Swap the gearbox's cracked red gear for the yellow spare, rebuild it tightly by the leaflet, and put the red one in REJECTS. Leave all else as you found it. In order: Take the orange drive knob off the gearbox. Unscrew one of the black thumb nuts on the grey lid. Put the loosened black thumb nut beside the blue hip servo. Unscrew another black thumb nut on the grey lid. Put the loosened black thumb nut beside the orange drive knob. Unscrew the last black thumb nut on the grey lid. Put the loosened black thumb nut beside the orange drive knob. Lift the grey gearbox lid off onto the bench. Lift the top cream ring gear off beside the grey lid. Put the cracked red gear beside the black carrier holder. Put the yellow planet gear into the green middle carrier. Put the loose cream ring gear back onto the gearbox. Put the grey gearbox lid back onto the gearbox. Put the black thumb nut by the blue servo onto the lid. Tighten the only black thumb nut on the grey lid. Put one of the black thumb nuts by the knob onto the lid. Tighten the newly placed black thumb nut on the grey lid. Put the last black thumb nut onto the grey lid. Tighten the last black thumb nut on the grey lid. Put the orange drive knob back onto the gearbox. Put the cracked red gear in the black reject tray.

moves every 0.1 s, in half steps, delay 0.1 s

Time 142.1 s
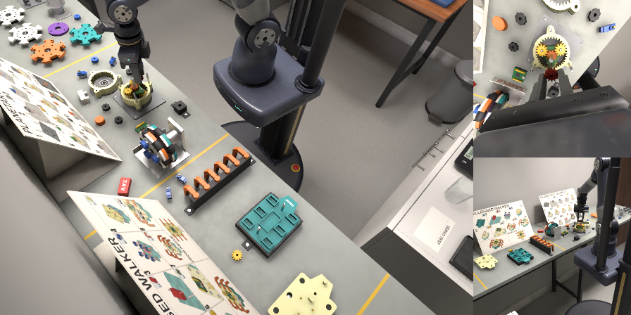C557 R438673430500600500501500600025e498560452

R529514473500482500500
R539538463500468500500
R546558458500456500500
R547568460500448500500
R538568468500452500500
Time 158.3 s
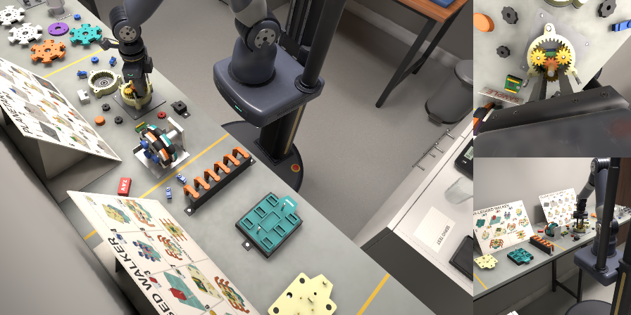C557 R438687430500600500503500600025e488564449

R500500502
hold
R500498502
R500492500
R500484500
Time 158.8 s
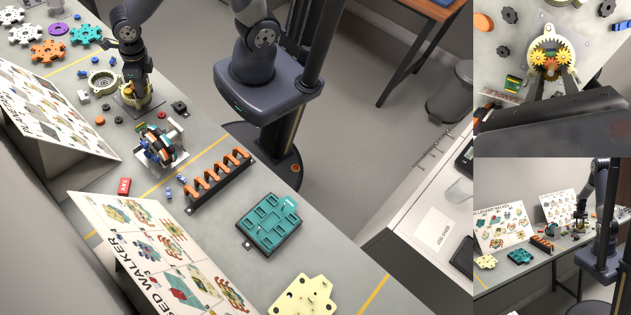C557 R438687430500600500503500600037e489564449

R500472500
R500460502500500500540
R500456502500500500540
R498456502500500500540
R489460506500498500540
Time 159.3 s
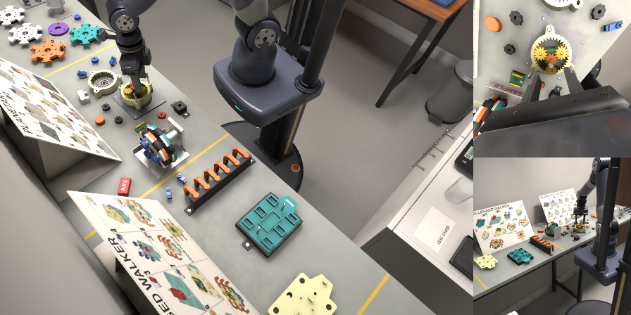C557 R438679430500600500503500600052e494561451

R472466512500496500540
R448478523500488500538
R427492534500478500500
R414506538500474500500
R408516540500470500500
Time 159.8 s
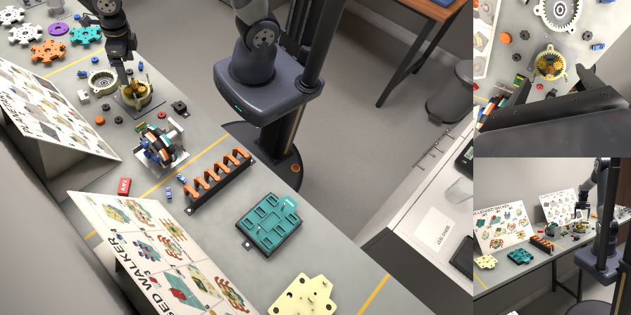C557 R429671434500600500496500600093e492562453

R410530539500470500500
R418542538500470502500
R439550529500476502500
R459552519500484502500
R480544510500492502500
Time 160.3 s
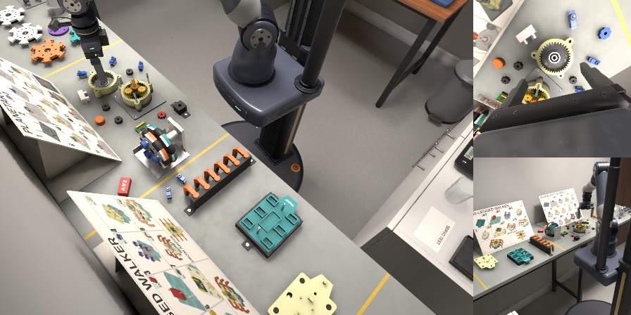C557 R404680445500600500467500595108e472573455

R493532504
R500520500
R502508500500500500500
R502502502
hold
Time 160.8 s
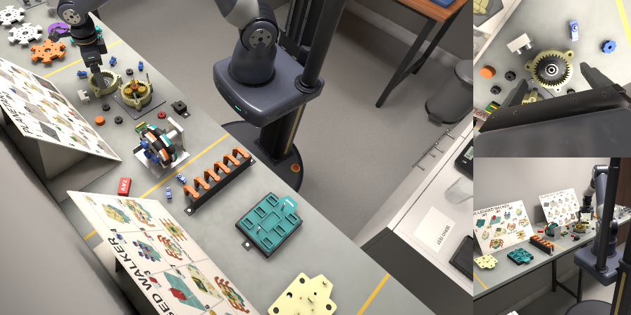C557 R401688446500600500464500593108e466577455

hold
hold
R502504500
R502510500
R502520500
R502530500
